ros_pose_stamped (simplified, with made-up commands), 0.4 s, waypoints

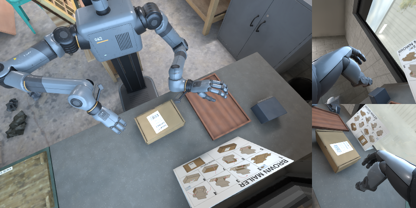R 509 -104 994, 0 1 -100, 81 58 0, 60, tips 17 9 123, 27 85 125, 6 85 124, -16 85 121. L 561 400 1035, 59 70 -40, -19 -37 -91, 59, tips 17 -9 124, 27 -84 124, 6 -85 125, -16 -85 121. Base. Camera 770 68 1690, -38 5 -92, 30 95 -7
right_pose: {position: {x: 0.5089, y: -0.1037, z: 0.9938}, orientation: {x: -0.456, y: -0.890, z: -0.004, w: 0.002}}
right_gripper: {position: 0.0598}
right_thumb: {thumb_x: 0.0166, thumb_y: 0.0087, thumb_z: 0.1234}
right_index: {index_x: 0.0270, index_y: 0.0850, index_z: 0.1249}
right_middle: {middle_x: 0.0056, middle_y: 0.0850, middle_z: 0.1245}
right_ring: {ring_x: -0.0160, ring_y: 0.0849, ring_z: 0.1213}
left_pose: {position: {x: 0.5612, y: 0.4001, z: 1.0350}, orientation: {x: -0.799, y: 0.252, z: -0.212, w: 0.504}}
left_gripper: {position: 0.0589}
left_thumb: {thumb_x: 0.0165, thumb_y: -0.0091, thumb_z: 0.1237}
left_index: {index_x: 0.0270, index_y: -0.0843, index_z: 0.1243}
left_middle: {middle_x: 0.0056, middle_y: -0.0848, middle_z: 0.1246}
left_ring: {ring_x: -0.0160, ring_y: -0.0850, ring_z: 0.1213}
base: {forward: 0.0000, left: 0.0000, turn_left: 0.000}

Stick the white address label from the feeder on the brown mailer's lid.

finished: true
